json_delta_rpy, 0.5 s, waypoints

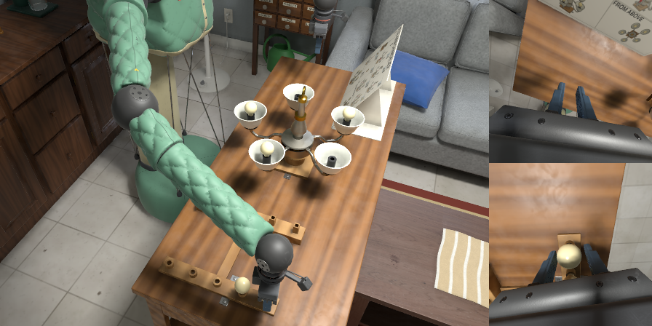R 918 -735 55, 0 0 -100, 34 -94 0, 51. L 591 235 192, 0 0 -100, 34 -94 0, 23. Camera 1131 -1228 1101, -36 60 -72, 85 52 1

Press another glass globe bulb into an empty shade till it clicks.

{"right": {"position": {"x": 0.5, "y": 0.3, "z": 6.8}, "grip": 0.01}, "left": {"position": {"x": 0.2, "y": -0.1, "z": -0.1}}}
